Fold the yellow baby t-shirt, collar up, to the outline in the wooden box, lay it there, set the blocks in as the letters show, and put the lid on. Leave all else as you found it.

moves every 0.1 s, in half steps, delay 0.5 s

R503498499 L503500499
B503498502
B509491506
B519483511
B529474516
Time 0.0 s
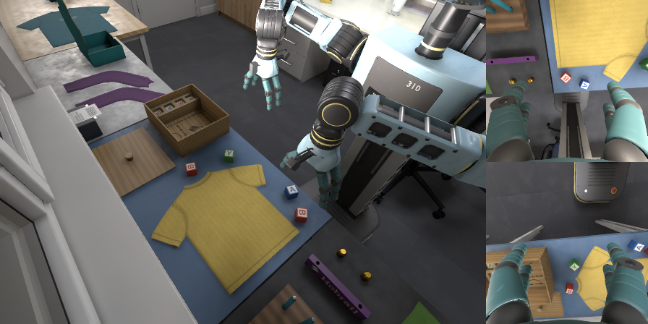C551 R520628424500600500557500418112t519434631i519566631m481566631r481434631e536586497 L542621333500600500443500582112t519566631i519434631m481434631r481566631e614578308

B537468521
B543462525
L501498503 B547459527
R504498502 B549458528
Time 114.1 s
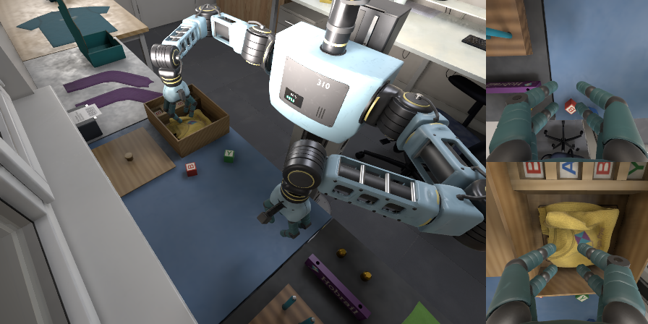C551 R450657427508600496577496564029t519477631i519523631m481523631r481477631e473604500 L529642316500600500439500579026t519521631i519479631m481479631r481521631e603593297

R499520502495500497500
R501518503495500497500
R501516503495500497500
R501512503495500497500
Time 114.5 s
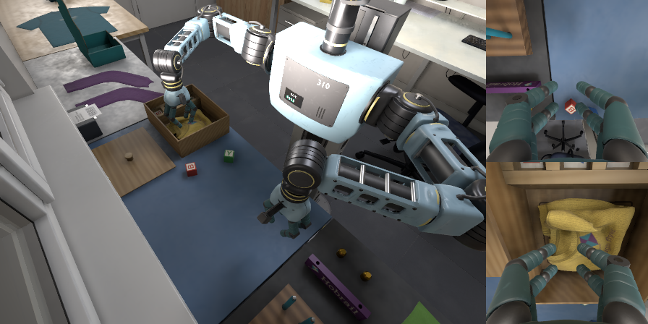C551 R450662426508599491577500564029t519477631i519523631m481523631r481477631e475604502 L529642316500600500439500579026t519521631i519479631m481479631r481521631e603592297

R498506503
R497502505
R495502508
R494500510
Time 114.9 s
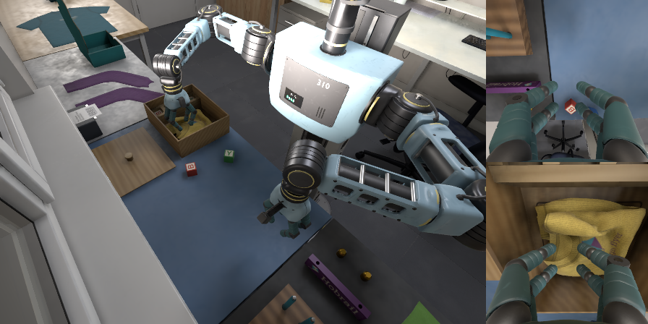C551 R449666426510599488577500564029t519477631i519523631m481523631r481477631e476605502 L529642316500600500439500579026t519521631i519479631m481479631r481521631e603593297

R492500514
R490500513
R489500514
R489500514
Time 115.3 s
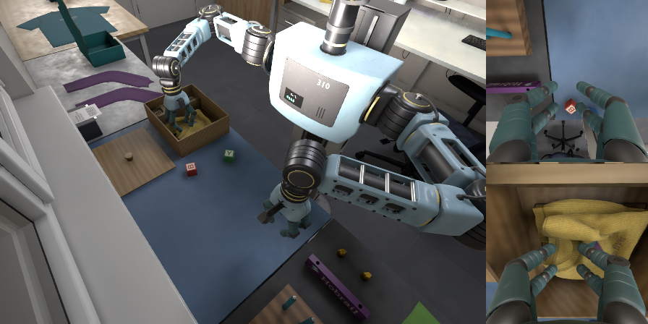C551 R449667427511598486577500564029t519477631i519523631m481523631r481477631e476605503 L529642316500600500439500579026t519521631i519479631m481479631r481521631e603593297

R490500515
R492500514
R492502514
R490504513
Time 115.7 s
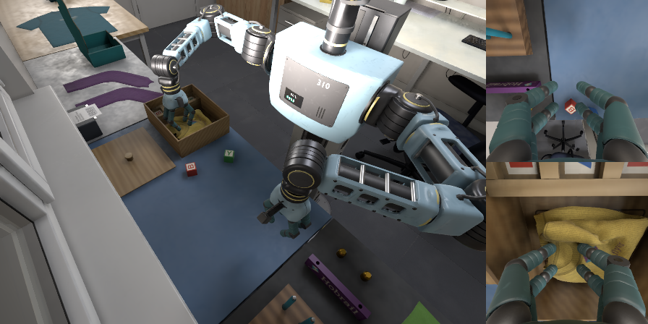C551 R447668429511598486577500564029t519477631i519523631m481523631r481477631e477605503 L529642316500600500439500579026t519521631i519479631m481479631r481521631e603593297

R490506513
R490506513
R493506512
R493506512
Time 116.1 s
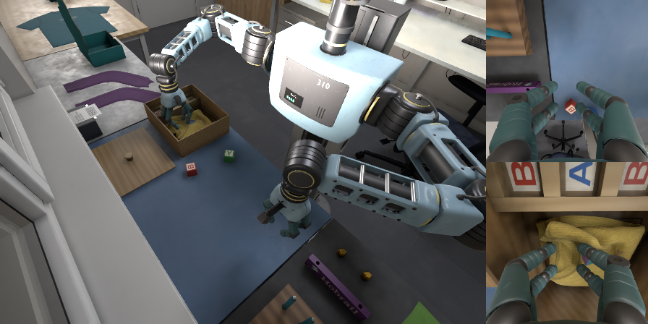C551 R445668431511598486577500564029t519477631i519523631m481523631r481477631e478605504 L529642316500600500439500579026t519521631i519479631m481479631r481521631e603593297

R494506510
R494506510e499508497
R495504508
R496502507
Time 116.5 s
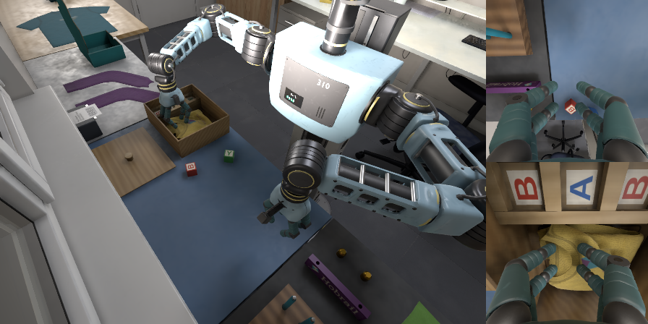C551 R443669433511598486577500564029t519477631i519523631m481523631r481477631e479605504 L529642316500600500439500579026t519521631i519479631m481479631r481521631e603593297

R497500505
R498498503
R500494504
R501492503
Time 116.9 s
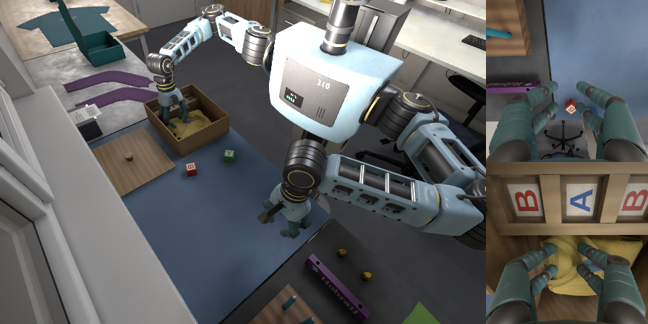C551 R442670435511598486577500564029t519477631i519523631m481523631r481477631e479605504 L529642316500600500439500579026t519521631i519479631m481479631r481521631e603593297

R502488501502500501500
R503486499503500502500
R504480500505500503500
R506476499506500506500
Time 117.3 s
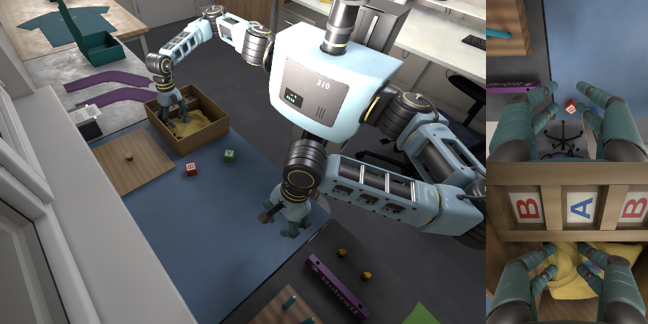C551 R441670436511598486577500564029t519477631i519523631m481523631r481477631e479606505 L529642316500600500439500579026t519521631i519479631m481479631r481521631e603593297

R506470499506500506500
R506468499506500506500
R507466497507500504500
R507466497507500504500
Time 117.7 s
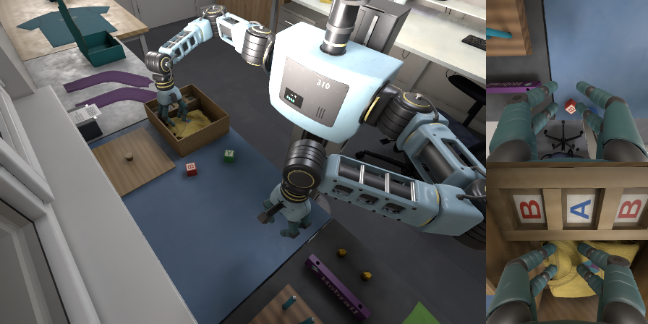C551 R441669436510599487577500564029t519477631i519523631m481523631r481477631e479606505 L529642316500600500439500579026t519521631i519479631m481479631r481521631e603593297

R509466494505500503500
R511466493504500505500
R513464491505500503500
R514462490505500503500
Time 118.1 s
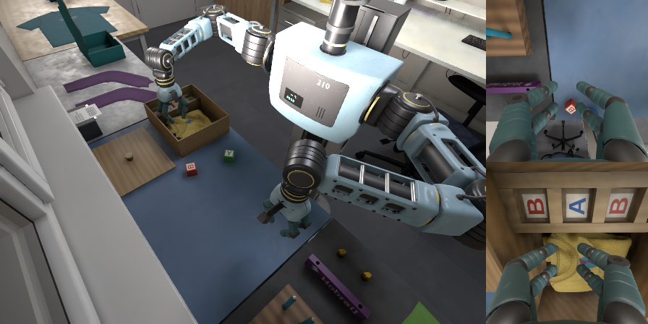C551 R441665436507599490577501564029t519477631i519523631m481523631r481477631e479605505 L529642316500600500439500579026t519521631i519479631m481479631r481521631e603593297

R517460487505500503500
R520458484504500505500
R522458480504500505500
R523456479505500503500
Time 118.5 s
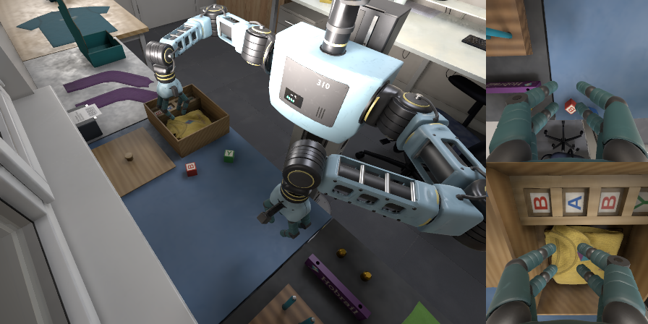C551 R442658435505600494577500564029t519477631i519523631m481523631r481477631e479605504 L529642316500600500439500579026t519521631i519479631m481479631r481521631e603593297

R524454477505500503500
R523456479
R517468485503500502500
hold
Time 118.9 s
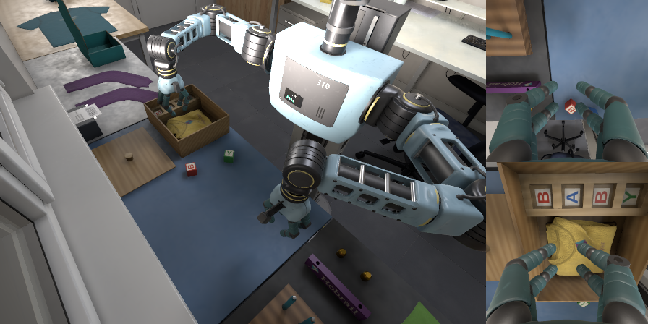C551 R445651433502600497577500564029t519477631i519523631m481523631r481477631e476604503 L529642316500600500439500579026t519521631i519479631m481479631r481521631e603593297

R506494499
hold
hold
R494516510497500498500e510510506
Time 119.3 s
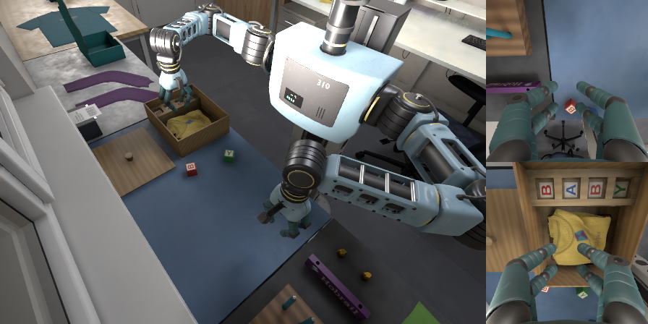C551 R448644429500600499577500564029t519477631i519523631m481523631r481477631e473602500 L529642316500600500439500579026t519521631i519479631m481479631r481521631e603593297

R487532520493500496500e523514517
R481544526490500494500e529518521 Le500494500
R482548529491500492500
R484546525491500492500
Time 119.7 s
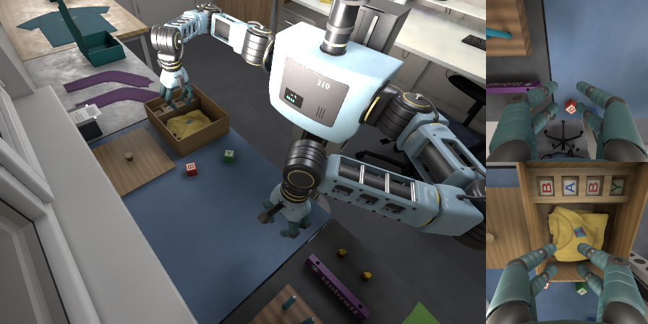C551 R449643428500600500577500564029t519477631i519523631m481523631r481477631e472602500 L529642316500600500439500579026t519521631i519479631m481479631r481521631e603593297

R485544524493500493500
R487542520492500495500
R488540519490500494500
R490538515490500494500
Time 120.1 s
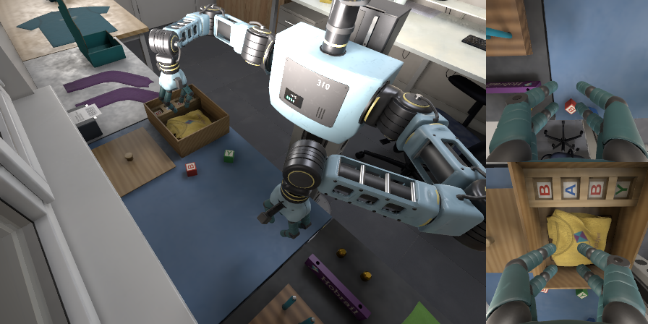C551 R446649432504600496577500564029t519477631i519523631m481523631r481477631e477605503 L529642316500600500439500579026t519521631i519479631m481479631r481521631e603592297

R492534514492500495500
R495532511495500497500
R496532510
R499532506
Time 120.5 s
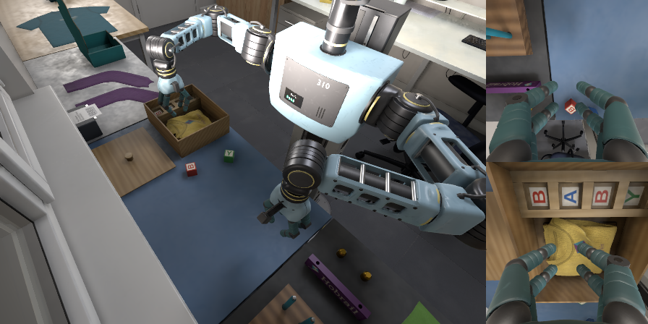C551 R444656435508599491577500564029t519477631i519523631m481523631r481477631e479605505 L529642316500600500439500579026t519521631i519479631m481479631r481521631e604592297

R500530504e502506501
R501526503
R501522503
R501518503
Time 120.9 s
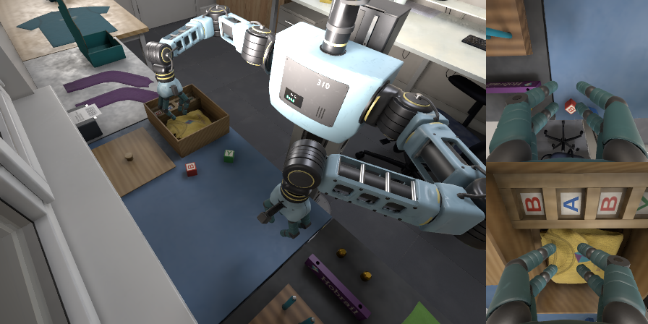C551 R442663437511598487577500564029t519477631i519523631m481523631r481477631e482606506 L529642316500600500439500579026t519521631i519479631m481479631r481521631e603592297

R502514501
R502512501
R503510502
R503508502
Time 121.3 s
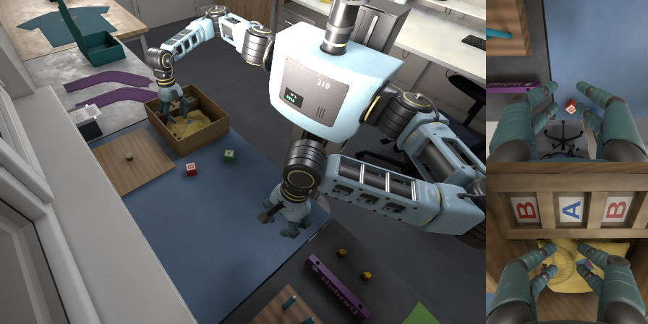C551 R442668438511598487577500564029t519477631i519523631m481523631r481477631e482606506 L529642316500600500439500579026t519521631i519479631m481479631r481521631e603592297

R503504499
hold
R504500498
R505498496
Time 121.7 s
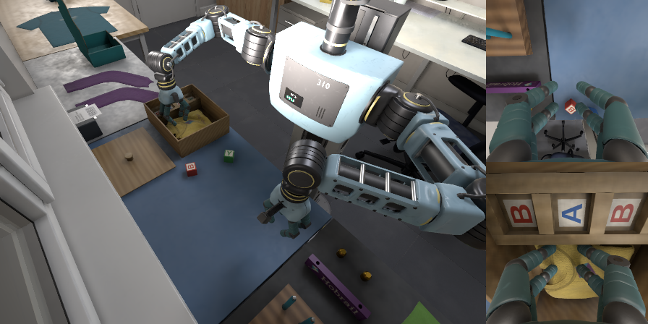C551 R442670438511599487577500564029t519477631i519523631m481523631r481477631e481606506 L529642316500600500439500579026t519521631i519479631m481479631r481521631e603592297

R509498494
R510498492
R510500492
R510500492
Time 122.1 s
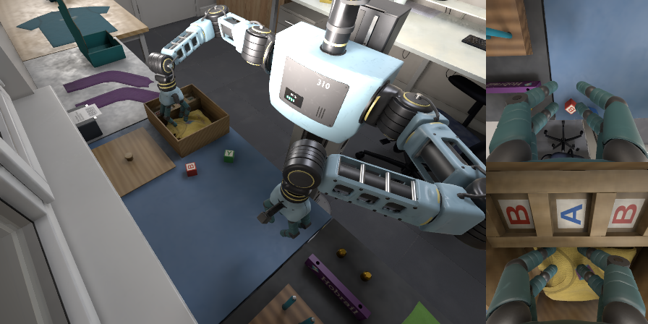C551 R442671438511599487577500564029t519477631i519523631m481523631r481477631e481606506 L529642316500600500439500579026t519521631i519479631m481479631r481521631e603592297

R508498491
R508498491
hold
R507496497
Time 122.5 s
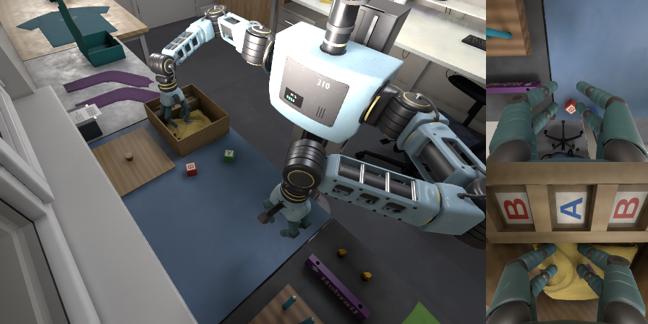C551 R443671437511599487577500564029t519477631i519523631m481523631r481477631e481606506 L529642316500600500439500579026t519521631i519479631m481479631r481521631e603592297

R506492499
R503488499
R503484499
R503480499
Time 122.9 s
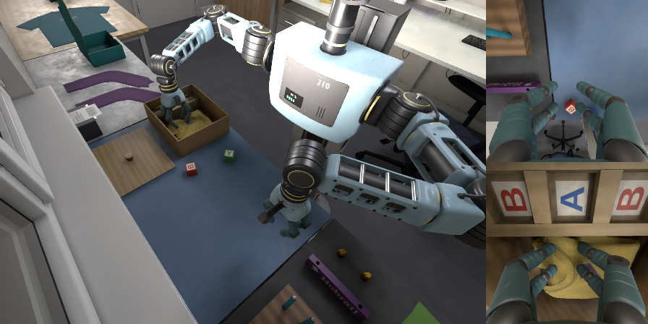C551 R444671435511599487577500564029t519477631i519523631m481523631r481477631e480606505 L529642316500600500439500579026t519521631i519479631m481479631r481521631e603592297

R503478499
R502474501502500501500
R502472501503500502500
R502470501504500505500
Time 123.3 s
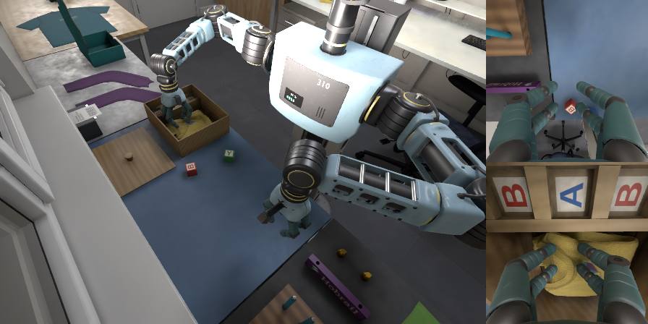C551 R444670435511599487577500564029t519477631i519523631m481523631r481477631e481606505 L529642316500600500439500579026t519521631i519479631m481479631r481521631e603592297

R502466501504500505500
R500464500506500506500e497506498
R500462500507500504500
R500462500507500504500
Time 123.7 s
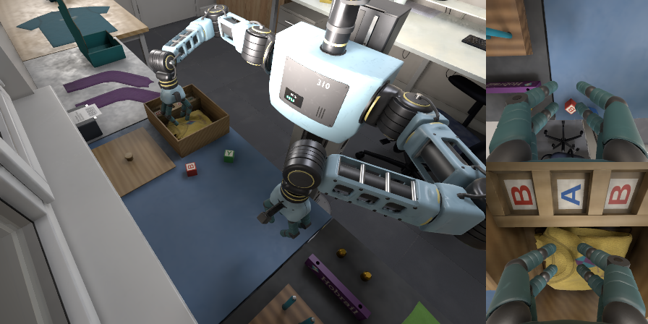C551 R444666435510599488577500564029t519477631i519523631m481523631r481477631e481605505 L529642316500600500439500579026t519521631i519479631m481479631r481521631e603592297

R500462500505500503500
R499462502505500503500
R501462503506500506500
R501462503506500506500
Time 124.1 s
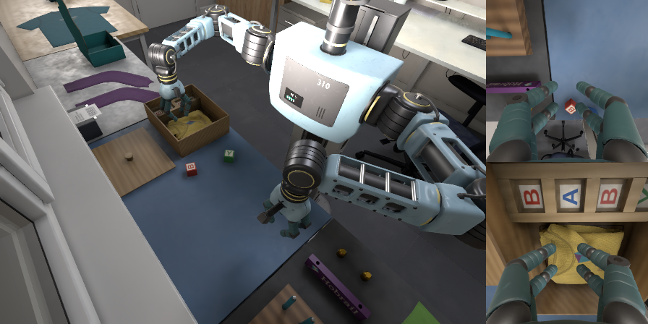C551 R444660435507599491577501564029t519477631i519523631m481523631r481477631e481606505 L529642316500600500439500579026t519521631i519479631m481479631r481521631e603592297

R499462502506500506500
R499464502507500504500
R499462502507500504500
R499462502507500504500
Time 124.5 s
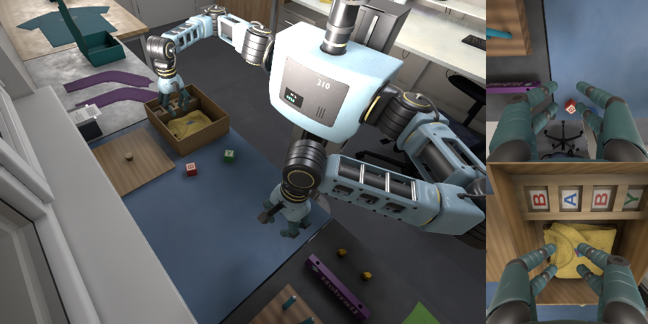C551 R443654435505600494577500564029t519477631i519523631m481523631r481477631e480605505 L529642316500600500439500579026t519521631i519479631m481479631r481521631e603592297

R499464502
R500474500503500502500
hold
hold
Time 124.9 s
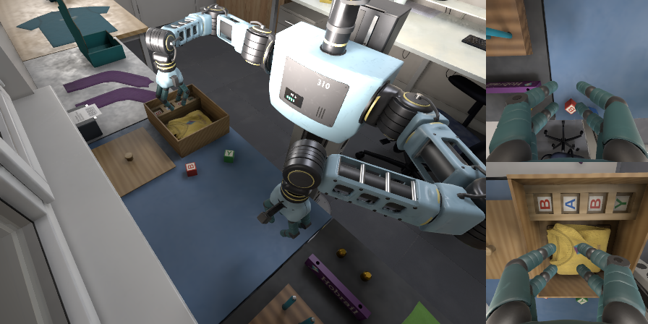C551 R443648436502600497577500564029t519477631i519523631m481523631r481477631e478605504 L529642316500600500439500579026t519521631i519479631m481479631r481521631e603592297

R502498501
hold
hold
Rt500498501i500503501m500502501r500498501
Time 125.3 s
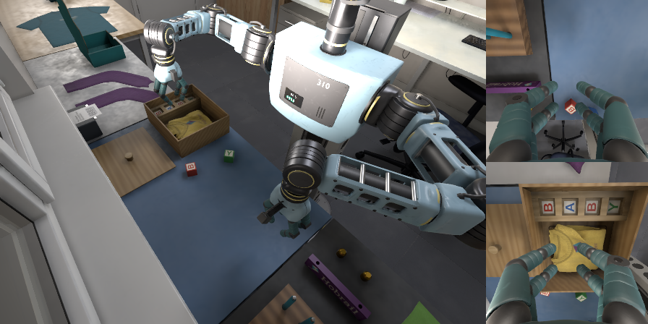C551 R443643436500600500577500564029t519477631i519523631m481523631r481477631e476604503 L529642316500600500439500579026t519521631i519479631m481479631r481521631e603592297

Rt500487503i500513503m500513503r500488503
Rt500473503i500528503m500528503r500472503
Rt500464500i500534500m500534500r500464500
Rt500472498i500532497m500532497r500468497
Rt500482496
hold
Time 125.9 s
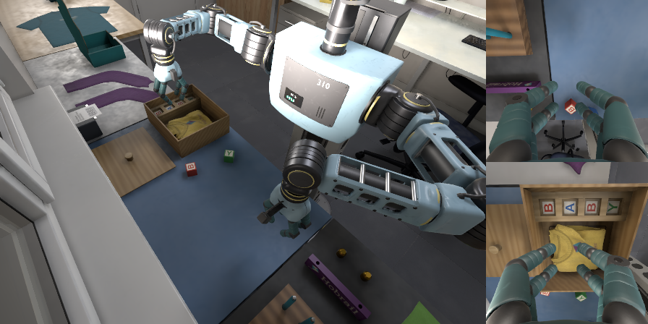C551 R442643436500600500577500564036t519474632i519526632m481526632r481474632e476604503 L529642316500600500439500579026t519521631i519479631m481479631r481521631e603592297

Rt500496499
hold
R505498496t500513501i500489500m500489500r500511500
R508498486500502500500t500512500
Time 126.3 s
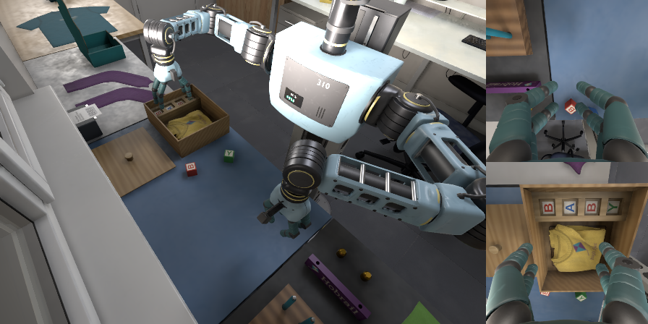C551 R442643436500600500577500564108t519438632i519561632m481561632r481438632e476604503 L529642316500600500439500579026t519521631i519479631m481479631r481521631e603592297

R513500475500504500500t500510499i500489499m500489499r500511499
R517500466500506500500t500509499i500490499m500490499r500510499
R518500460499506502500t500511500i500490500m500490500r500511500
R520498453499508502500t500512500i500488500m500488500r500512500
R523498448500508500500t500512500i500488500m500488500r500512500
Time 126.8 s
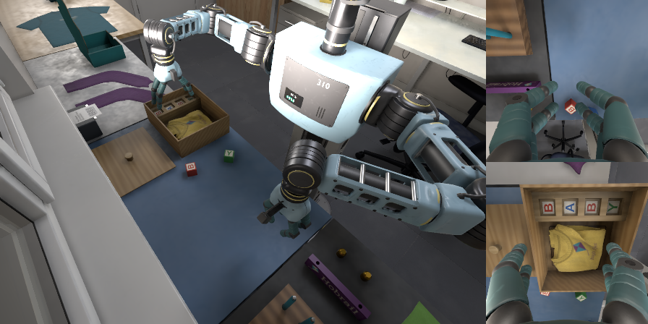C551 R443643436500600500577500564104t519441632i519560632m481560632r481440632e476604502 L529642316500600500439500579026t519521631i519479631m481479631r481521631e603592297

R524498442500510500500t500511500i500489500m500489500r500512500
R525498438500510500500t500505500i500495500m500495500r500505500
R527498434500512500500t500504500i500495500m500495500r500505500
R528498433498512499500t500501500i500498500m500498500r500502500
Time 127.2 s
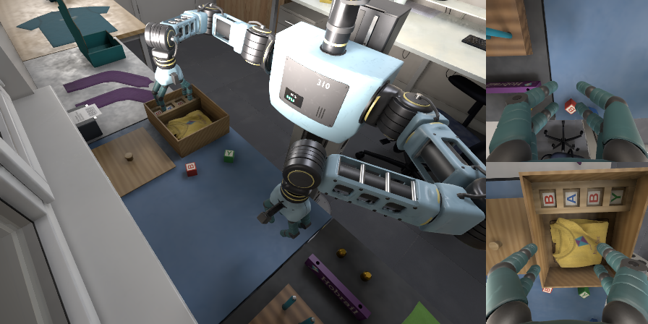C551 R445643431500600500579500562082t519452631i519549631m481549631r481451631e473603500 L529642316500600500439500579026t519521631i519479631m481479631r481521631e603592297

R530500429498512499500t500507499i500490499m500490499r500510499
R528500428497514501500t500501500i500497500m500497500r500502500
R528498425499514502500t500507499i500490499m500490499r500510499
R528500425500514500500t500498500i500502500m500502500r500498500e461474426
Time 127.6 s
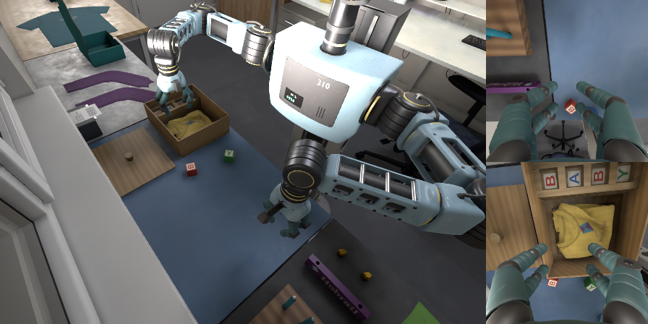C551 R449643420500600500582500557057t519465631i519537631m481537631r481463631e464599492 L529642316500600500439500579026t519521631i519479631m481479631r481521631e603592297

R527504423498514499500
R527510423498516499500
R525518422497516501500i500502500
R526526424499516502500
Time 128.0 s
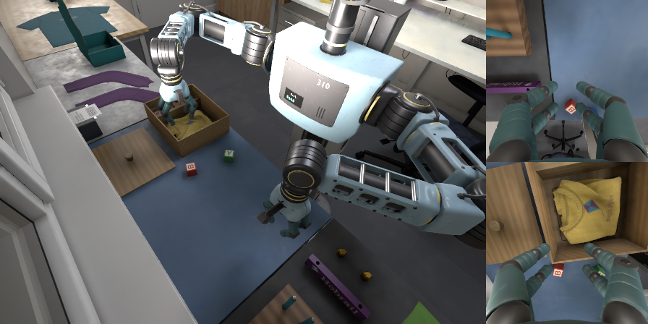C551 R453643409500600500586500551046t519469631i519531631m481531631r481469631e459597485 L529642316500600500439500579026t519521631i519479631m481479631r481521631e603592297

R523532429499514502500
R520536437498514499500
R517538447498512499500
R515540457498512499500
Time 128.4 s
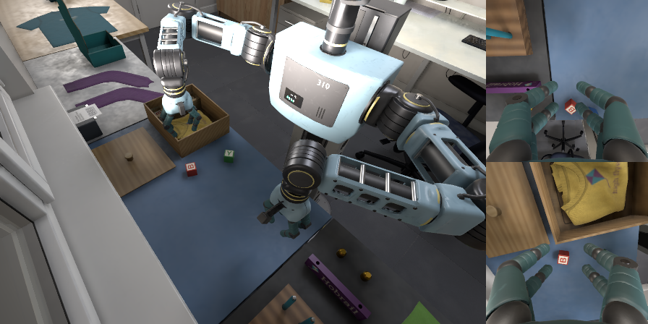C551 R457644394500600500591500542049t519467631i519533631m481532631r481468631e451592469 L529642316500600500439500579026t519521631i519479631m481479631r481521631e604592297

R512542470
R508544479497506501500
R507546485
R505546492
